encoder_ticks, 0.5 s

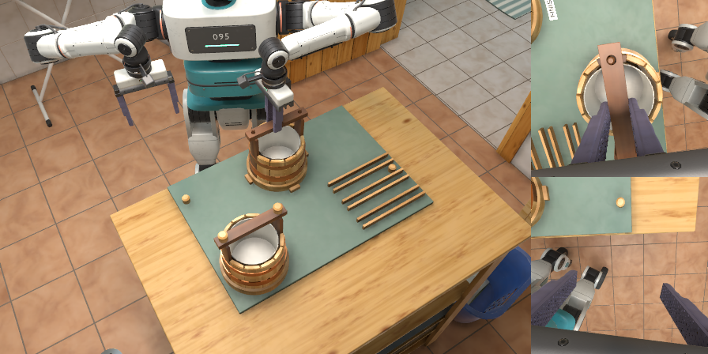R joints 113 50 -82 118 -64 105 -126, 351 -199 264, 0 0 -100, 30 -95 0, 122. L joints 128 39 -108 115 -61 85 8, 372 144 225, 0 0 -100, -89 -46 0, 27. Torso joints 385. Base. Camera 1321 109 1282, -58 0 -81, 4 100 -2
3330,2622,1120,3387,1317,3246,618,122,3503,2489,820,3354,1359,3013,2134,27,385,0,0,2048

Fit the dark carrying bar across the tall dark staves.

3330,2622,1120,3387,1317,3246,618,122,3503,2489,820,3354,1359,3014,2134,42,385,0,0,2048
